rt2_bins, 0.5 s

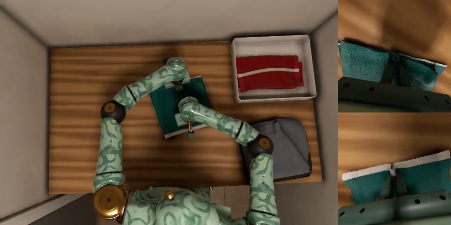R 456 50 819, -15 -8 -99, -52 86 0, 10. L 603 142 820, -10 -7 -99, 53 -85 1, 12. Base. Camera 318 103 2025, 13 4 -99, 25 -97 0

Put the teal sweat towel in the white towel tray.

0 128 128 145 128 128 128 243 129 128 144 128 128 128 241 128 128 128
